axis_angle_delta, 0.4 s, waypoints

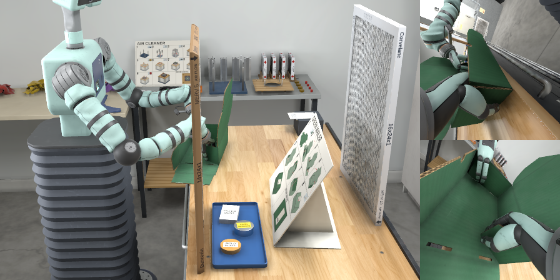R 484 -86 965, 1 0 -100, 56 83 1, 0, tips 17 36 103, 20 47 104, 4 45 103. L 460 122 968, 41 -1 -91, -2 100 -2, 14, tips 10 -25 103, 17 -50 104, 3 -53 104. Base. Camera 481 -1935 1821, 1 92 -39, 100 -1 -2

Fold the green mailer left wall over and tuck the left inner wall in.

right position: 0.0 0.1 -0.2; rotation: 0.33 0.22 0.92 0.2; gripper: 0.0; thumb: -0.1 2.2 -1.2; index: -0.4 -1.5 -0.7; middle: 0.0 -0.1 0.0
left position: 2.0 -1.1 0.8; rotation: 0.67 0.71 -0.22 14.3; gripper: 2.2; thumb: 0.0 0.6 -0.1; index: 0.0 -0.6 0.0; middle: 0.0 -0.6 0.0
base: 0.0 0.0 0.0
